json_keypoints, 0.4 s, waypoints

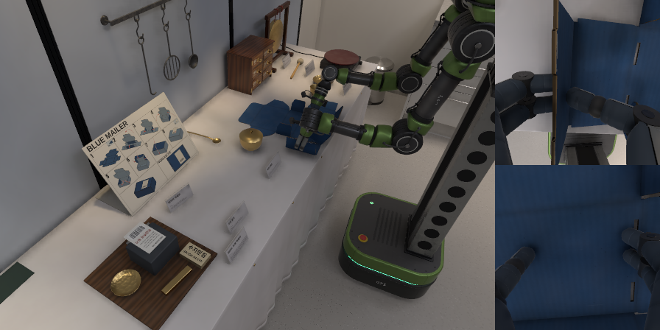R 561 -59 20, 19 -1 -98, 1 -100 2, 91, tips 0 -54 145, 12 53 147, -12 56 145. L 533 177 46, 21 -14 -97, -1 -99 14, 4, tips 0 -2 125, 12 -23 129, -12 -23 129. Base. Camera 263 1371 1006, 30 -68 -67, -91 -41 1
{"right": {"points": [538.3, -56.8, 137.5, 560.6, -2.8, 18.8, 561.8, -114.2, 20.7], "thumb": [0.0, -54.4, 145.3], "index": [11.5, 52.7, 147.1], "middle": [-11.5, 55.7, 145.5]}, "left": {"points": [508.4, 193.4, 162.6, 533.3, 165.2, 48.0, 533.5, 188.9, 44.7], "thumb": [0.0, -1.6, 125.1], "index": [11.5, -22.7, 128.9], "middle": [-11.5, -22.6, 129.0]}, "base": [0.0, 0.0, 0.000]}

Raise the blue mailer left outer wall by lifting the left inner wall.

{"right": {"points": [536.6, -58.2, 125.8, 558.4, -5.0, 6.9, 560.5, -115.2, 9.1], "thumb": [0.0, -54.3, 145.8], "index": [11.5, 53.1, 147.1], "middle": [-11.5, 53.2, 146.6]}, "left": {"points": [509.6, 187.4, 184.9, 534.6, 160.3, 70.3, 534.8, 180.3, 67.4], "thumb": [0.0, -4.9, 125.1], "index": [11.5, -18.3, 128.8], "middle": [-11.5, -19.3, 129.0]}, "base": [0.0, 0.1, 0.000]}
